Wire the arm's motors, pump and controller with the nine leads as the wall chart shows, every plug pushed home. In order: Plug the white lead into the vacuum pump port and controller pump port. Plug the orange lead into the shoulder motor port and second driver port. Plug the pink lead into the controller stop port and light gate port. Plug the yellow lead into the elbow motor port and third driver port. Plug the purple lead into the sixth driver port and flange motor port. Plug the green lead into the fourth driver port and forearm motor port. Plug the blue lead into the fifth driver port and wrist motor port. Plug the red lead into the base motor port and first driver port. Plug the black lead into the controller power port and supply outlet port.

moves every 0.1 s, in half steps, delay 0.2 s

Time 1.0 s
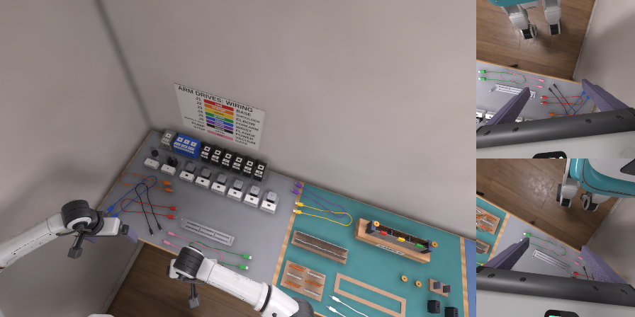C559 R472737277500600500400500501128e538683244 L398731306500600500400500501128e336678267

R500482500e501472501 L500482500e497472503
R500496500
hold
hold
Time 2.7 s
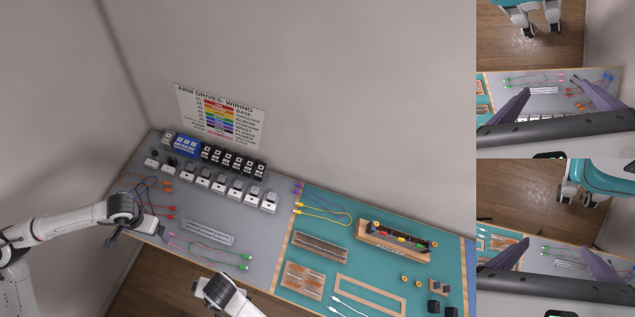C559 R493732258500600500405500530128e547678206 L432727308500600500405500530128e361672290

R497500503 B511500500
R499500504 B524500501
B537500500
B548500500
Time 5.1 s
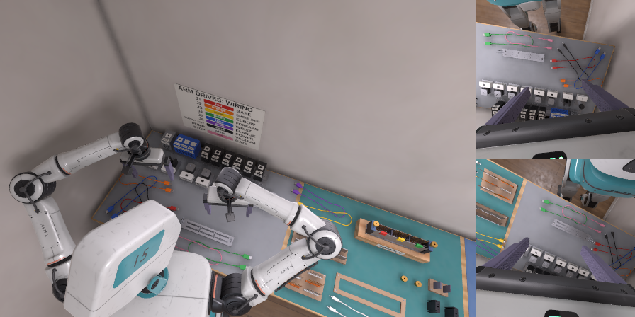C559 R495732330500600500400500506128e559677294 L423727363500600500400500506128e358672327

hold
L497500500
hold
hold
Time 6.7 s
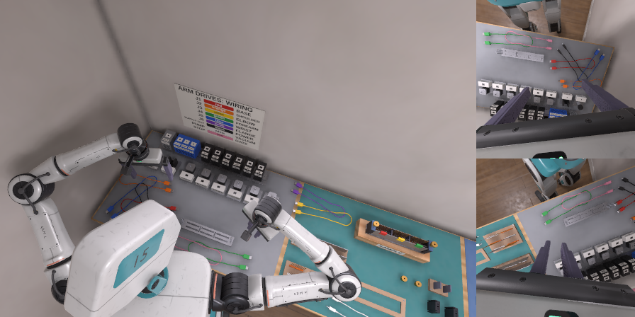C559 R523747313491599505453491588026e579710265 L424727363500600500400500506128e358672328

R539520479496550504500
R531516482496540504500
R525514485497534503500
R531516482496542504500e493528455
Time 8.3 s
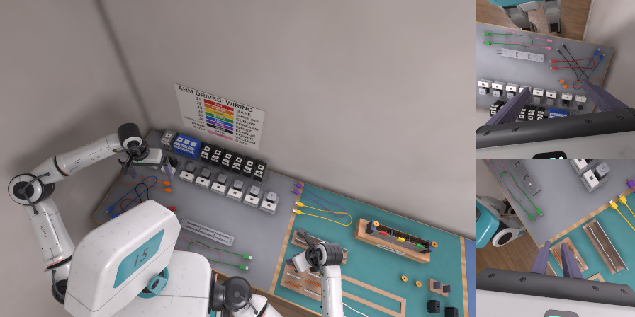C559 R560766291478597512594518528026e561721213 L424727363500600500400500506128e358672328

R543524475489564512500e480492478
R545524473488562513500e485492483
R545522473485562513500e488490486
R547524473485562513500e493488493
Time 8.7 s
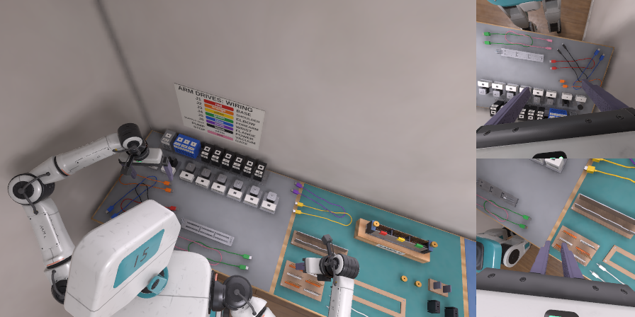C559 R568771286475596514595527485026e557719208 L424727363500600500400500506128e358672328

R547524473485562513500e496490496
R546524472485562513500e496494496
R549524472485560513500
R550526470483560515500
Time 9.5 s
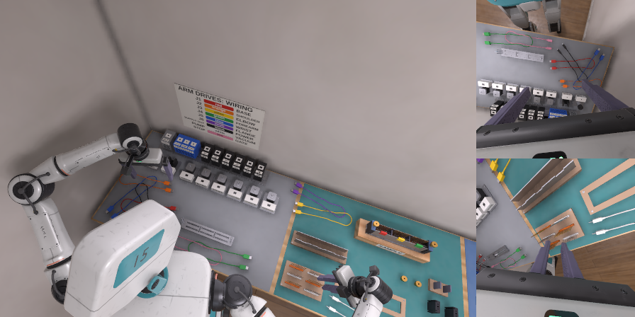C559 R590782273467593518534529411026e558715209 L424727363500600500400500506128e358673328

R556534467481560515500e523500525
R558540464479560516500
R559546467479558516500
R550556470479554516500
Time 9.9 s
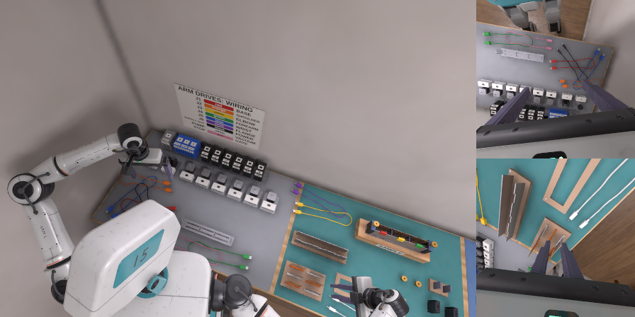C559 R604791265463591521480514403026e563715215 L424727363500600500400500506128e358672328

R538560478482546513500
R521550490487530507500
R506536497493514502500
R500518500
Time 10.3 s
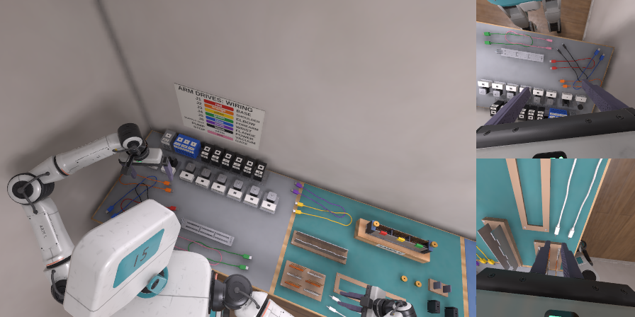C559 R610801261460589522453501412026e569719223 L424727363500600500400500506128e358672328

hold
hold
R500512500e499512499
R499524501
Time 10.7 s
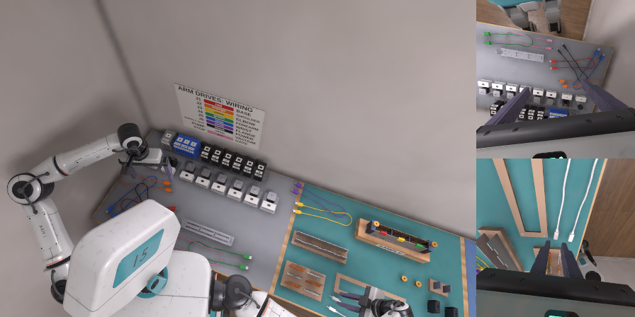C559 R610804261461590521452500412026e569720224 L424727363500600500400500506128e358672328

R497530503501500501500
R496534504
R497532503
R500528500
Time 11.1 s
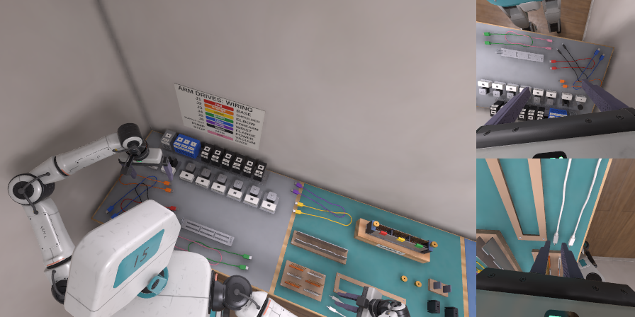C559 R610811261461589522452500412026e570723225 L424727363500600500400500506128e358672328

R500520500
R501514501
hold
hold
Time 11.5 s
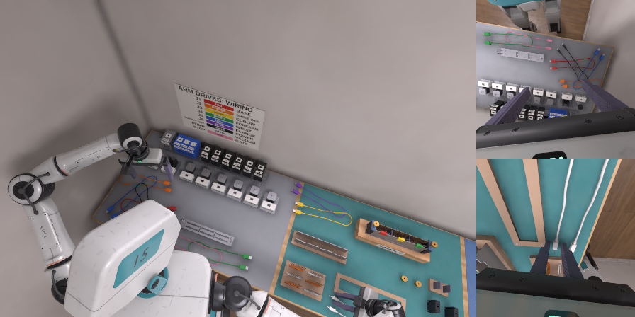C559 R610815261461589522452500412026e570725226 L424727363500600500400500506128e358672328

hold
R499500499500502500473
hold
hold
hold
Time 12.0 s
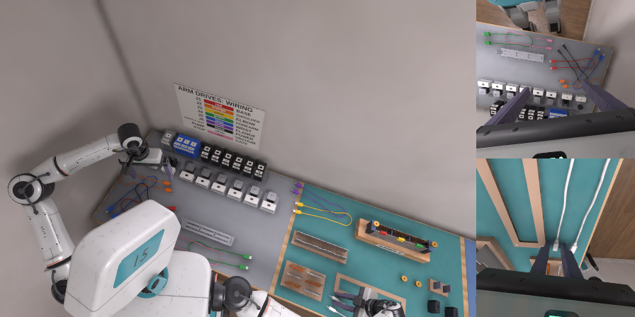C559 R610815261461589522451500413026e570725226 L424727363500600500400500506128e358672328

hold
hold
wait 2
R501476499
R503450500501500499500
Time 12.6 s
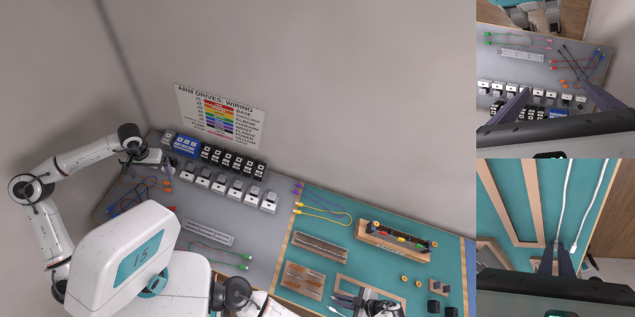C559 R610815261461589522451500413011e570725226 L424727363500600500400500506128e358672328

R500416503504504496500e481466462
R499390507508508494500e469460448 Le500500500
R499378507514514488500e453458436
R500374508521522484500e443464429
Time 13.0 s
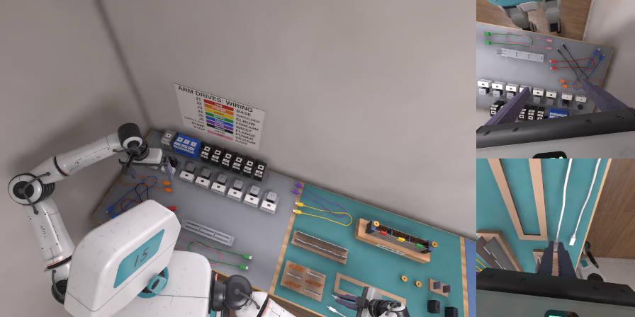C559 R610801262464590524449503414011e566718218 L424727363500600500400500506128e358672328

R502372510524526481500e436470431
R502376513526526481500
R503394511525524482500
R502412510522520485500e451500462
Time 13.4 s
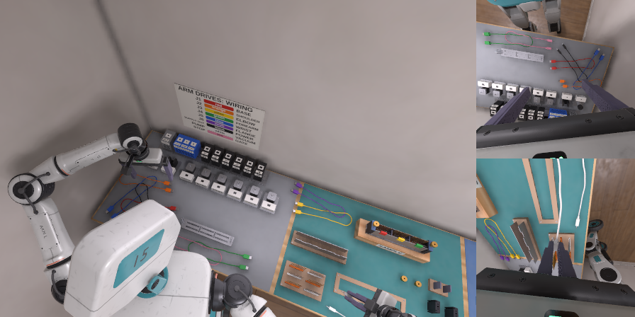C559 R611770264485589544436525427011e552710204 L424727363500600500400500506128e358672328

R503420511521518487500e471564472
R505420510521520487500e485616486
R504416507522522485500e497614503
R504396507529526481500e497596511
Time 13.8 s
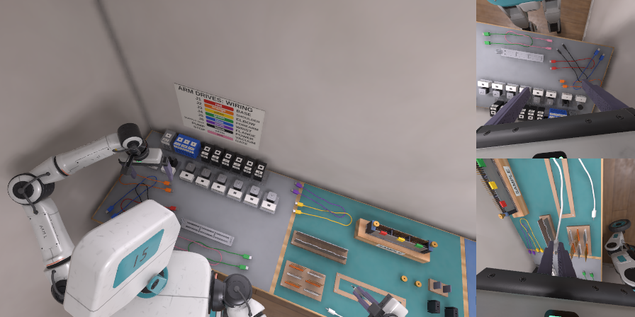C559 R611753266501582557431542441011e544722198 L424727363500600500400500506128e358672328

R506376508535530478500e498576514
R506368508538530478500e511560524
R505366510539530476500e532560544
R506364508540530475500e541550553
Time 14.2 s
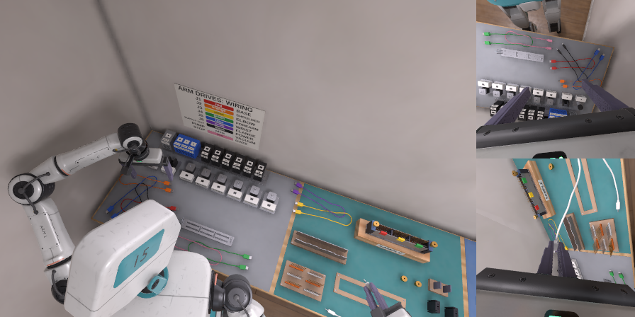C559 R612726267530562572430566472011e545739201 L424727363500600500400500506128e358672328

R506362506542528476500e544530553
R503362506540526478500e542510546
R502362504540526478500e532494530
R500364503539524479500e526484519
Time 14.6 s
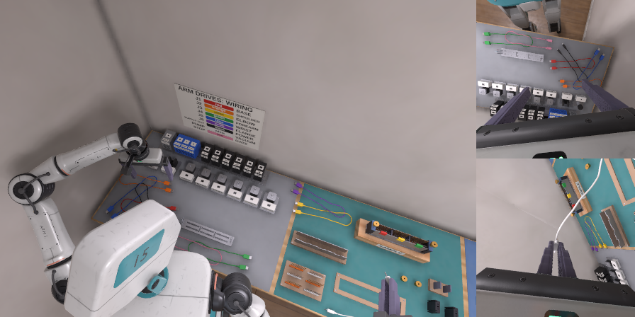C559 R613699268553535577439579505011e554746212 L424727363500600500400500506128e358672328

R500364500538522478500e527476520
R499362501536518479500
R499366501533516479500
R499378501528514482500
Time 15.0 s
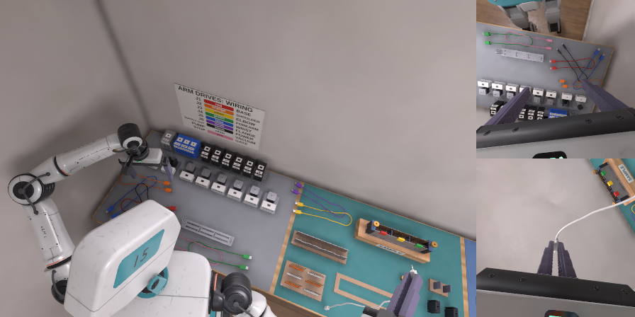C559 R613665268570500571458581541011e560740216 L424727363500600500400500506128e358672328

R499394501524512487500
R499424501517508491500
R500456503508504494500
R501480501
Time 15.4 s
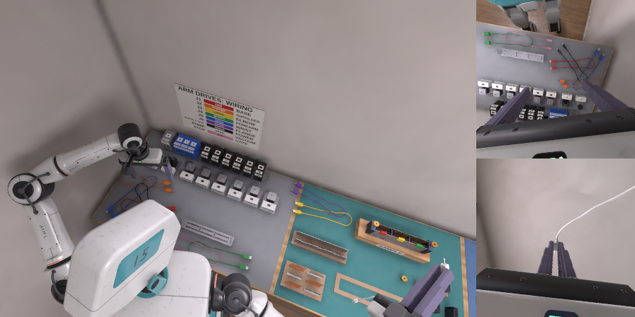C559 R613644268575483564469576557011e565730219 L424727363500600500400500506128e358672328

hold
hold
hold
hold
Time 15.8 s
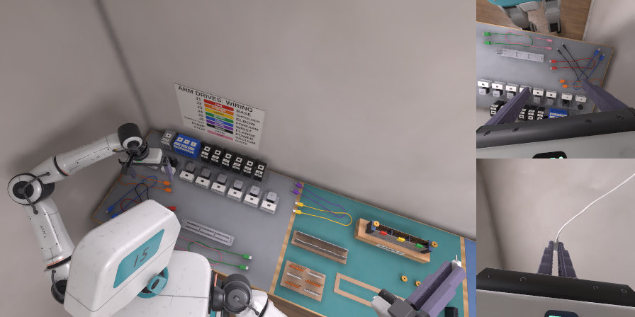C559 R613640268575480562471575559011e566729220 L424727363500600500400500506128e358672328

hold
hold
hold
hold
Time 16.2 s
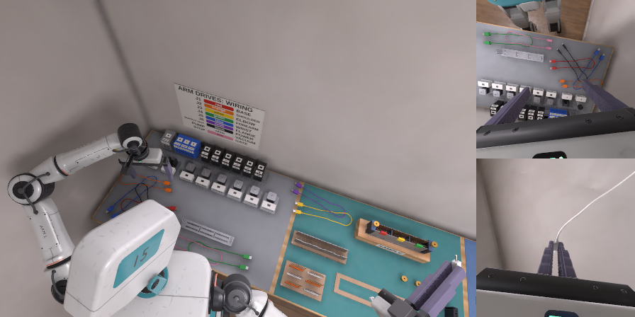C559 R613640268576480562471575559011e566729220 L424727363500600500400500506128e358672328

hold
hold
hold
hold
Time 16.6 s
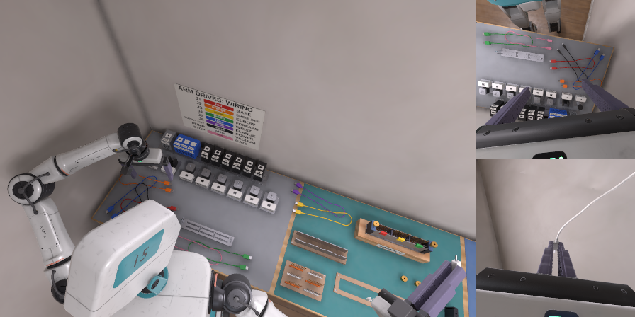C559 R613640268576480562471575559011e566729220 L424727363500600500400500506128e358672328

hold
R500500500501500499500
hold
hold
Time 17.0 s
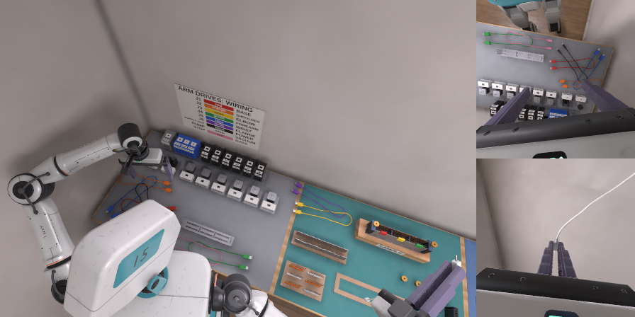C559 R613640268575480562471575559011e566729220 L424727363500600500400500506128e358672328

hold
hold
hold
hold
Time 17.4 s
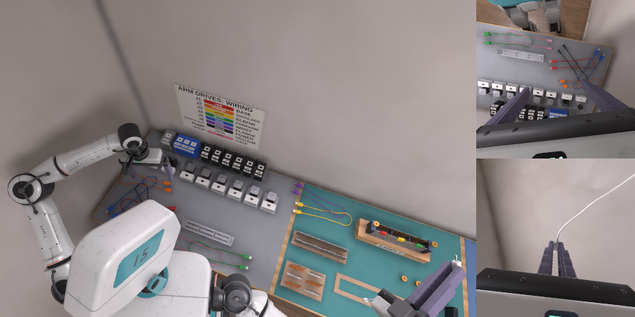C559 R613640268575479562472575560011e566729220 L424727363500600500400500506128e358672328

hold
hold
hold
hold
